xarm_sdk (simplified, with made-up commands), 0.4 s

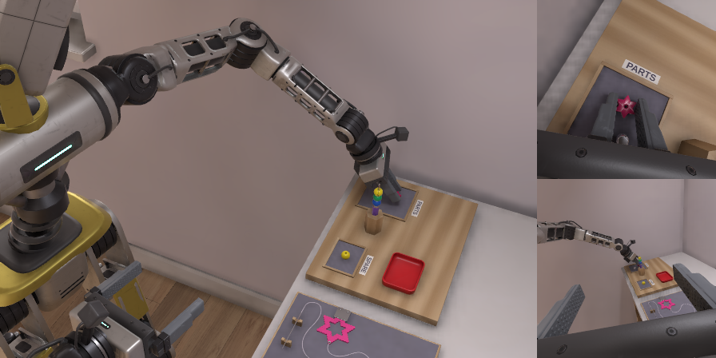R 398 -57 358, 0 100 -8, 100 1 5, 110. L 437 620 50, 51 24 -83, 44 -90 0, 23. Base. Camera 872 -443 1118, -44 59 -68, 80 60 0
right.set_servo_cartesian([398.4, -56.9, 358.3, 149.9, -84.7, 120.3])
right.set_gripper_position(850)
left.set_servo_cartesian([437.1, 620.5, 50.5, 179.8, -34.0, 25.9])
left.set_gripper_position(177)
base.move(0.0, 0.0, 0.0)

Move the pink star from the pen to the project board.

right.set_servo_cartesian([398.6, -56.8, 358.5, 149.9, -84.7, 120.4])
left.set_servo_cartesian([436.9, 620.3, 40.3, 179.8, -34.1, 25.9])
left.set_gripper_position(147)
base.move(-0.2, 0.0, 0.0)
